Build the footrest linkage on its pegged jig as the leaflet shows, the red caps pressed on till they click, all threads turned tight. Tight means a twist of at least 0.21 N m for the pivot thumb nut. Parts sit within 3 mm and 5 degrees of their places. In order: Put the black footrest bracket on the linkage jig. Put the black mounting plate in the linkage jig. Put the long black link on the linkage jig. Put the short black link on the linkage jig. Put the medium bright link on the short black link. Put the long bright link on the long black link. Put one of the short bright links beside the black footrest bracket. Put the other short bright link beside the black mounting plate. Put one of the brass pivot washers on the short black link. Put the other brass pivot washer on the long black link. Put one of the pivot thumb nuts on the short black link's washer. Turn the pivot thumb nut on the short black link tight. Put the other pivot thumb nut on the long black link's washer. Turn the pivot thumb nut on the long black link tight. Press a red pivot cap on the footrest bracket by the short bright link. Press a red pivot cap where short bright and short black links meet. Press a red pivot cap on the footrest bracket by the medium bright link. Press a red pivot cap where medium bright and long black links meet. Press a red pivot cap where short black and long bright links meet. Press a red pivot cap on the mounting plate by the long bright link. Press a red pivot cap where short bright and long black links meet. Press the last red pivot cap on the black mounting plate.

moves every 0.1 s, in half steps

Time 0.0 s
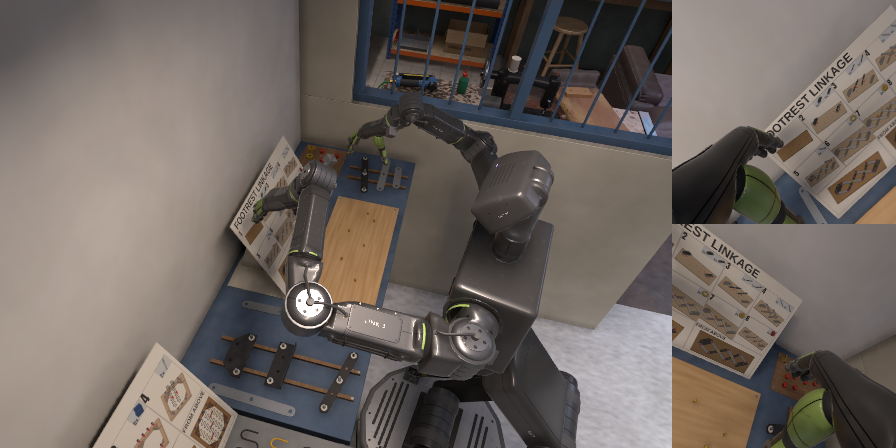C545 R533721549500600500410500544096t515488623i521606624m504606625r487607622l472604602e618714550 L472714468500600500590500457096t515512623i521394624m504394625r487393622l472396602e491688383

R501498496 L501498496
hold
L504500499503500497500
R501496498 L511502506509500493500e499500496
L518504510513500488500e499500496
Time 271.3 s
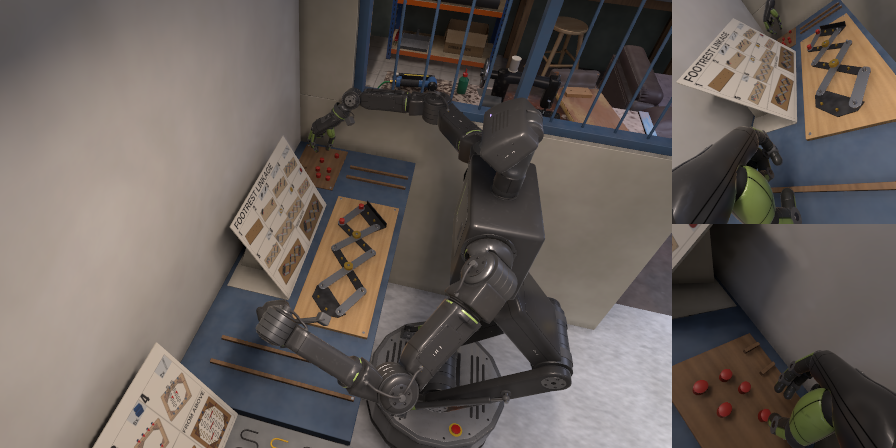C545 R498766619500600499400500492025t515527624i524566625m506566625r490540566l479539559e592710599 L474755412500600500516500401018t517476606i517430608m506457574r490460566l479461560e538741370

R503534516
R502520501
hold
R503498499
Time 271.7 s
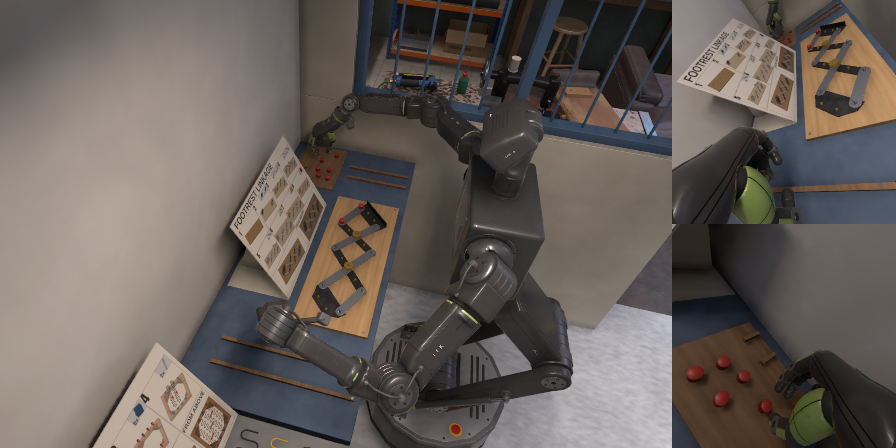C545 R498772622500600500400500492025t515527624i524566625m506566625r490540566l479539559e591712599 L474755412500600500516500401018t517476606i517430608m506457574r490460566l479461560e538741370

hold
R501500498
R500516494
R501534492
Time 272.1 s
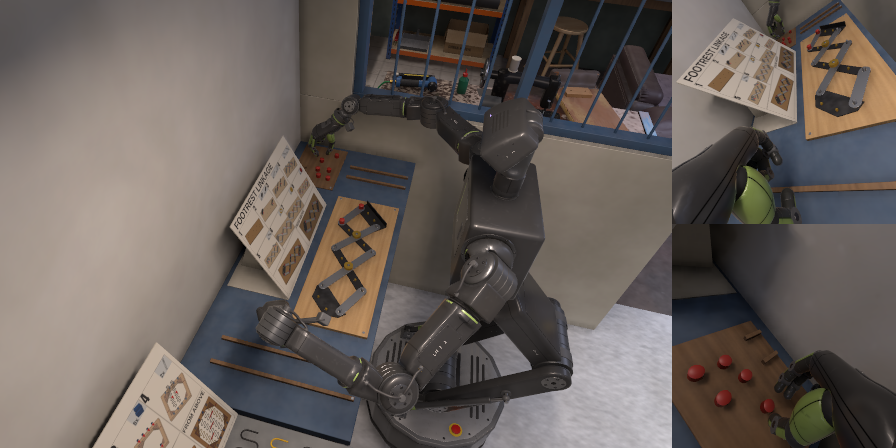C545 R498774621500600500400500492025t515527624i524566625m506566625r490540566l479539559e590712599 L475755412500600500516500401018t517476606i517430608m506457574r490460566l479461560e538741370

R503536492499500502500
R501526496
R503512499
hold
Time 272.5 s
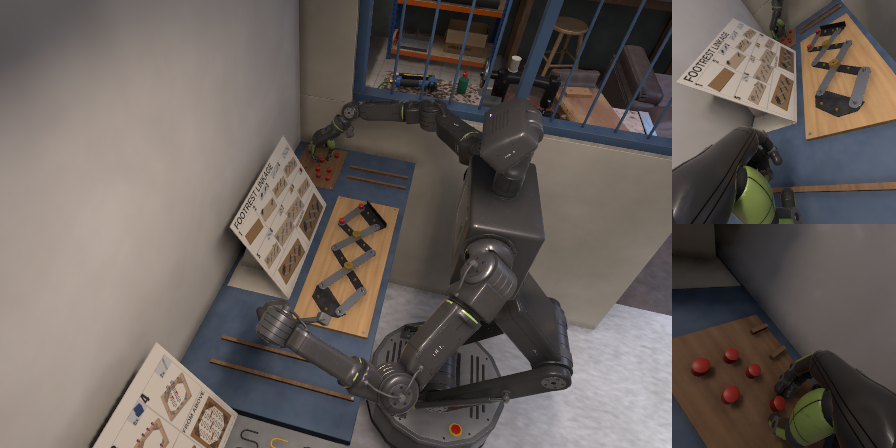C545 R498779621500600500400500492025t515527624i524566625m506566625r490540566l479539559e590715598 L474755412500600500516500401018t517476606i517430608m506457574r490460566l479461560e538741370

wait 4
R501496496
hold
hold
hold
Rt500504500i500495500m500495500
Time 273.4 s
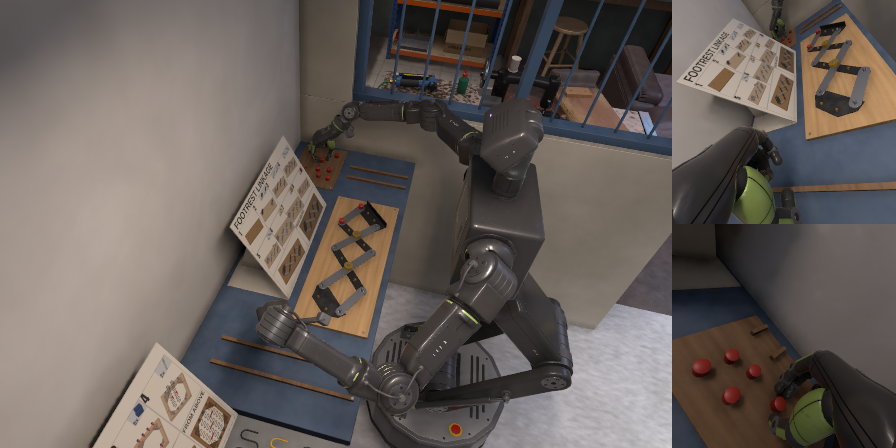C545 R498779620500600500400500492025t515527624i524566625m506566625r490540566l479539559e590715598 L475755412500600500516500401018t517476606i517430608m506457574r490460566l479461560e538741370

hold
Rt500504500i500495500m500494500
Rt500503500i500495500m500494500
Rt500503500i500495500m500494500
